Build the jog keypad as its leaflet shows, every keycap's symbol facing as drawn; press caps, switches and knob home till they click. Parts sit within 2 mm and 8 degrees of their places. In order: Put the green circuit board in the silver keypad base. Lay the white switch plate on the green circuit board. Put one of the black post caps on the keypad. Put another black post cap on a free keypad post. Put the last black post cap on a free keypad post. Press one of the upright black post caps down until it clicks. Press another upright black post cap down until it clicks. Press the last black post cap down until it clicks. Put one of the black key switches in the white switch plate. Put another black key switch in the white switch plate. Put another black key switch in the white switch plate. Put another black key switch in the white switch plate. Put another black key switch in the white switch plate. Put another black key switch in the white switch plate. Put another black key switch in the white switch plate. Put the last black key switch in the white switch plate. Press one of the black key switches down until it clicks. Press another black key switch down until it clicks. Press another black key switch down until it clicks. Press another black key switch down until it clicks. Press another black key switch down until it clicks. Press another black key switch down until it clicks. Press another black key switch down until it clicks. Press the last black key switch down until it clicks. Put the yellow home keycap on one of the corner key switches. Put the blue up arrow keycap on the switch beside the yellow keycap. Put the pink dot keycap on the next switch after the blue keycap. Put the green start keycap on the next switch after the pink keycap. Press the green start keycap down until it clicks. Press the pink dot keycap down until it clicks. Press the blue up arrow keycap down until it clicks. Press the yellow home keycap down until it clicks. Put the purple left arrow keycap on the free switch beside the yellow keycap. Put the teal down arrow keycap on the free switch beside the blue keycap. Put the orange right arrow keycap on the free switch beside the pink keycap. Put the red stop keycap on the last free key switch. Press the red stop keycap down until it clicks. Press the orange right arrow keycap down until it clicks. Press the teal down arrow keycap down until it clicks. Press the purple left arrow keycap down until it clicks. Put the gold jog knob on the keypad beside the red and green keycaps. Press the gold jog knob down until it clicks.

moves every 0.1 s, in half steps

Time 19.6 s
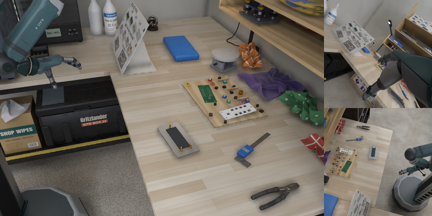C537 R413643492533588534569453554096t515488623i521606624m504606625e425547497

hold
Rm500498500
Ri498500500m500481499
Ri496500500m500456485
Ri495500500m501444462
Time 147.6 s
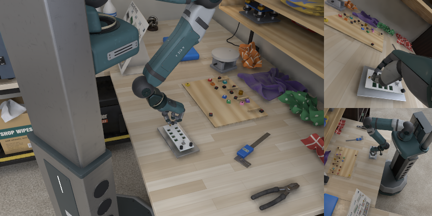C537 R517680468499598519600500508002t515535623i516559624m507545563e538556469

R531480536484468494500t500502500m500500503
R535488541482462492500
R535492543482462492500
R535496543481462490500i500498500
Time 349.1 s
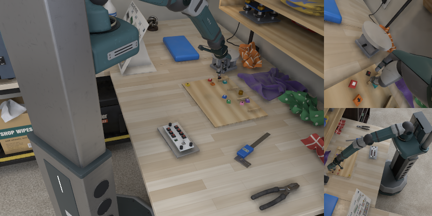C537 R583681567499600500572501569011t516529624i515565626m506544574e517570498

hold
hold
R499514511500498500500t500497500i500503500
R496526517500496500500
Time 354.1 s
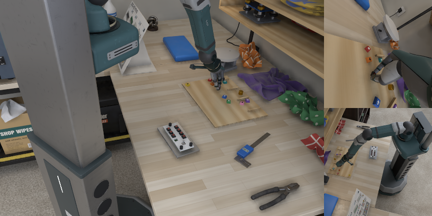C537 R576687544522597488551500586001t516534624i516557626m506544565e522557497

R496502501494484491500m500500502
Ri501496498m500500502
R500500500500500500500
hold
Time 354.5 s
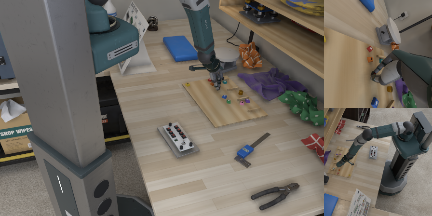C537 R576687544525596487547500588002t516534624i516558625m506544567e522557497

Rt500502499i500498499
Rt500501500i500499500m500500499
R500498500t500498500i499501500
Rt500496500i499504500
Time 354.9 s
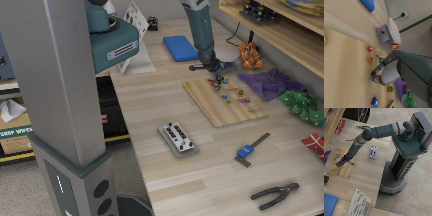C537 R576687544525596487547500588003t516533625i516558626m506544566e522557497

R502498500502504501500t500492500i499509500m500500501
R504500499504512509500t500491500i500511500m500499503
R504502499507518513500i500508500m500499505
Rt499497500m500500505
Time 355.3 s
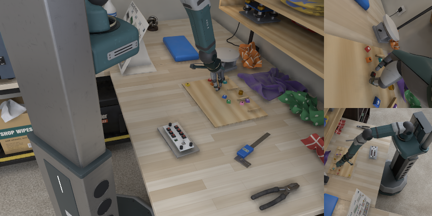C537 R576687544518598488555500584017t516524624i516569625m507543570e522557497

Rm500500505
Rm500500502
Rm500500502
Rt500506500i500495500
hold
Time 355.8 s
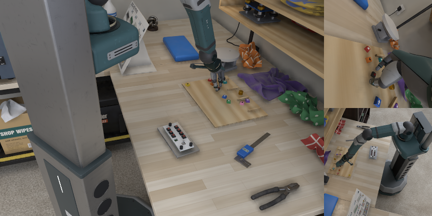C537 R576687544518598488555500584016t515525625i515569625m507543574e522557497

Ri500495500
Rt500505500i500495500
Rt500504500i500495500
Rt500504500i500495500
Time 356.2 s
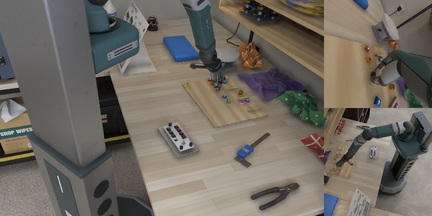C537 R576687544518598488555500584006t515532625i516562626m507544574e522557497

Rt500505500i501495500
Rt500505500i501495500
Rt500503500
Rt500503498i500496498
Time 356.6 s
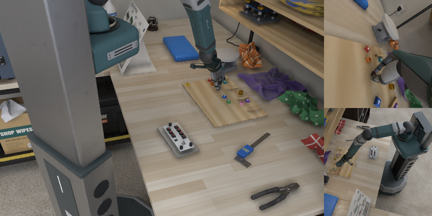C537 R576687544518598488555500584001t515535625i516559626m507544574e522557497

Rt501507497i501492497m500500497
Rt501511496i501490496
Rm500500497
Rm500500497
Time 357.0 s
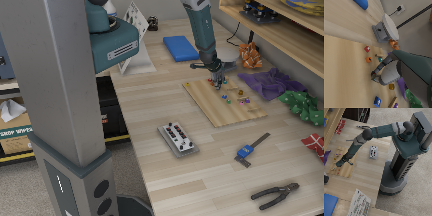C537 R576687544518598488555500584000t515536624i516557625m507544571e522557497

Rm500500497
Rm500500497
Rm500500497
hold
Rm500500497
R500498500
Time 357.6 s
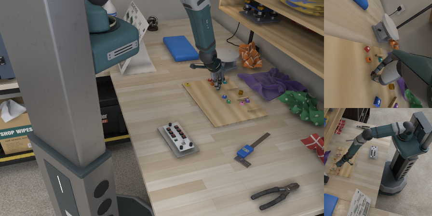C537 R576687544518598488555500584000t515536624i516557625m507544566e522557497

R500494500m500500497
R500490500
R500482498
R496470491m500501499
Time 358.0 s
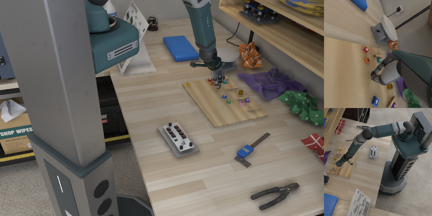C537 R576684544518598488555500584000t515536624i516557625m507544564e523555497

R485462473500502500500
R468464444500504500500
R451474419500506502500
R444488405499508502500
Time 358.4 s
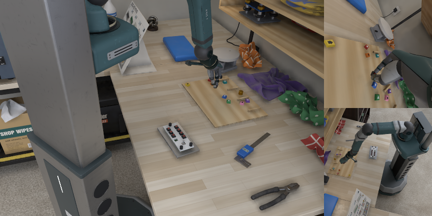C537 R569677532518598488558500582001t515536624i516557625m507545563e524543495

R442498399498508500500
R442502399500508500500
R442502399500510500500
R442500397499512502500
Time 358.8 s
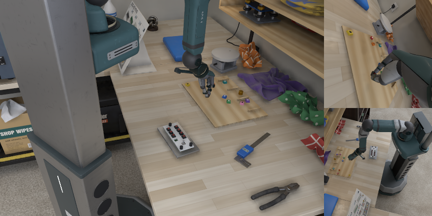C537 R556677512517598487563499578001t515536624i516557625m507545563e527537491

R444502398499512502500
R444502398498514500500
R444502398500514500500
R442502397500516500500
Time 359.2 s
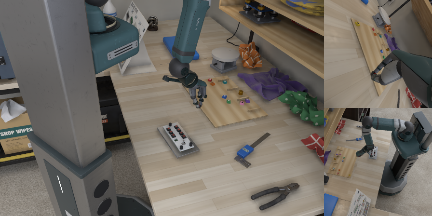C537 R544677491515598486570500571001t515536624i516557625m507545563e531537484

R442502397500518500500
R444502396498520500500
R444502398498522500500
R444500398500524500500
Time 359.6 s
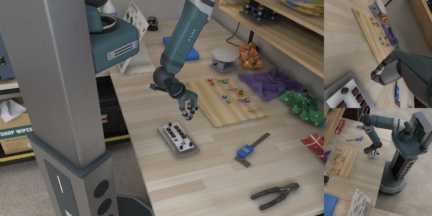C537 R532677471513598483580500560001t515536624i516557625m507545563e537543474

R442502399500528500500
R444504398498530500500
R451508411498530500500
R467516440500522500500
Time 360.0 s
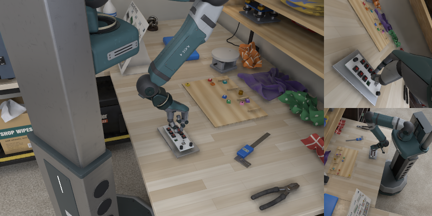C537 R522678454509598481589500545001t515536624i516557625m507545563e542552458

R483520465500512500500
R493516481498506500500
R495508489
R497504495500502500500
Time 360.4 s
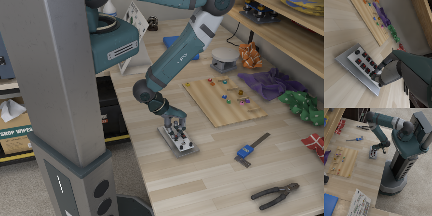C537 R519681449508598480592501539001t515536624i516557625m507545563e542557452

R499502496
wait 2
R500500500
hold
R500502500500502500500
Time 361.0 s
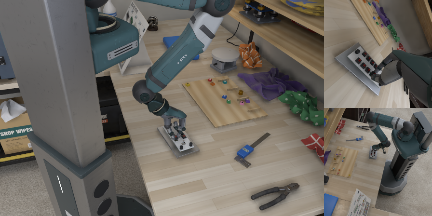C537 R519681449508598480592500538001t515536624i516557625m507545563e542558451

R502504500502506501500
R504506501504508501500
R504508501
hold
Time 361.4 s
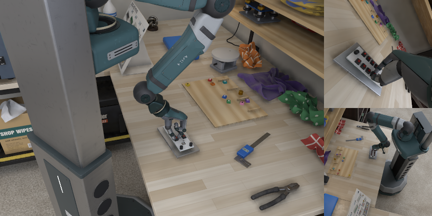C537 R520683449507598483594500535001t515536624i516557625m507545563e542558451

R500504500
R500504500
hold
hold
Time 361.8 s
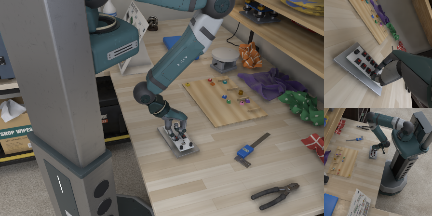C537 R520683449507598482594500535001t515536624i516557625m507545563e542559451

R498500500
R498496500
hold
R498498500
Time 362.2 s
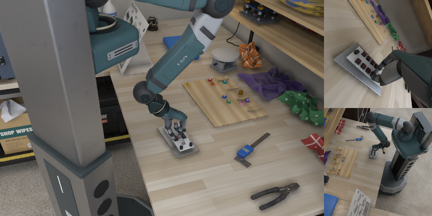C537 R520682449507598482594500535000t515536624i516557625m507545563e542558451

R498502500500500500500
R498504500
R500504500
R500504500
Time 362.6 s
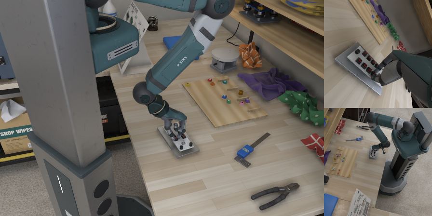C537 R519683449507598483594500535000t515536624i516557625m507545563e542559451

hold
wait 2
Rt501505499i501495499
Rt500501500i500500501
Rt500498500i500502500
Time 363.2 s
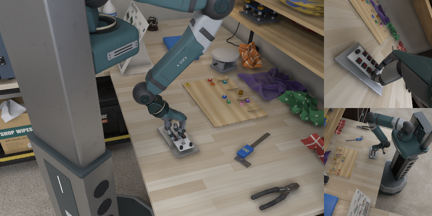C537 R519683449507598483594500535001t516535624i516557625m507545563e542559451

Rt500496500i500504500
Rt500494500i499506499m500500502
Ri499507500m500501504
Ri499507500m500499504
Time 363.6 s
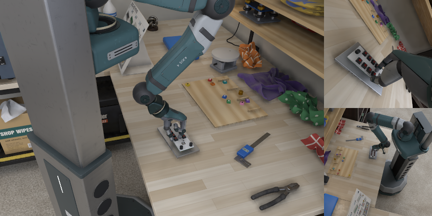C537 R519683449507598483594500535008t515531624i516562625m507545564e542559451

Ri500503500m499498507
R500494500m499499506
R500484500m499501504
R500472492500504500500i500499500m500500502
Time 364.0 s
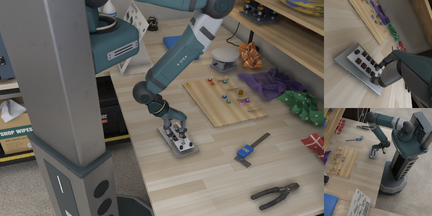C537 R519682449507598483594500535011t515529624i515566625m506544572e542558451

R501466479500510500500m500500502
R500472475500510500500
R501486485500506500500m500500502
R501496496
